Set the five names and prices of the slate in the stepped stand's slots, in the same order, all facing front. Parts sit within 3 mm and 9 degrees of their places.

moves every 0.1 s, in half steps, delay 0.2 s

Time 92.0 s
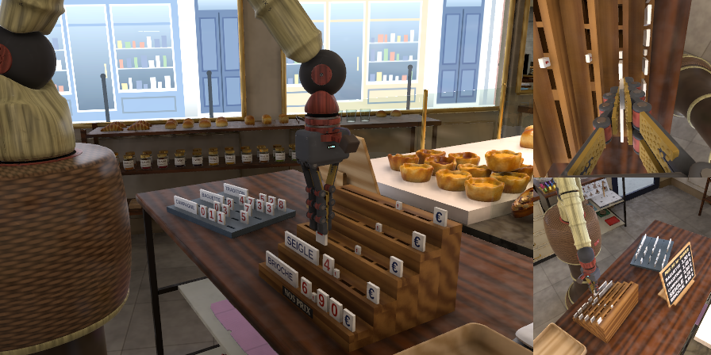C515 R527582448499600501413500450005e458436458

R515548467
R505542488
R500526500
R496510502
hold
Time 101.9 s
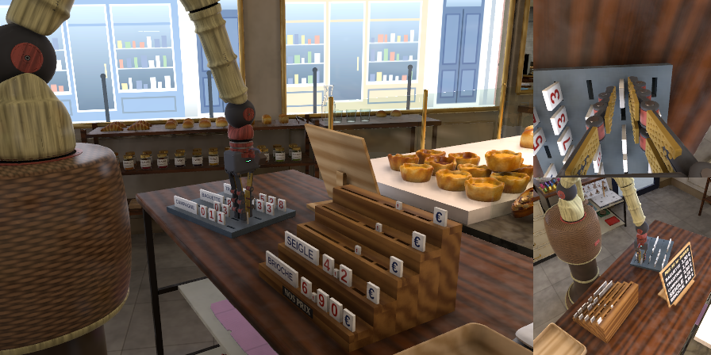C515 R480611553500600500428500431011e444446524

hold
hold
hold
hold
R500492498
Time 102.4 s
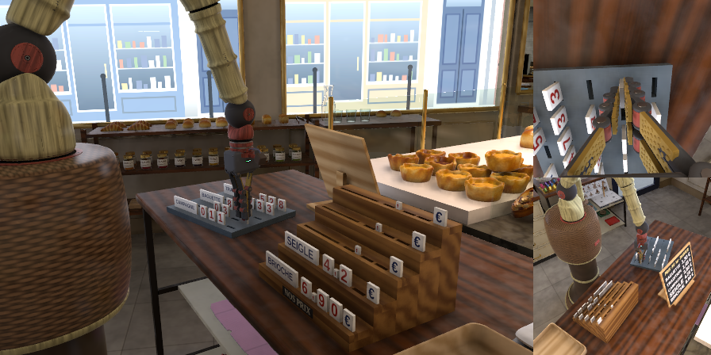C515 R480611553500600500428500431005e444446524

R500478498
R500454498
R498426496
R503412486
R513422467
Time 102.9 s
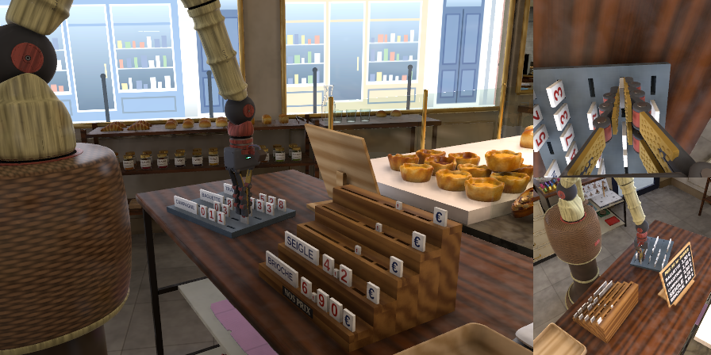C515 R480605553500600500428500431005e441440522

R525444442500502500500
R539464417500504500500
R547474400500506500500
R549478392498506500500
R550478390498506500500
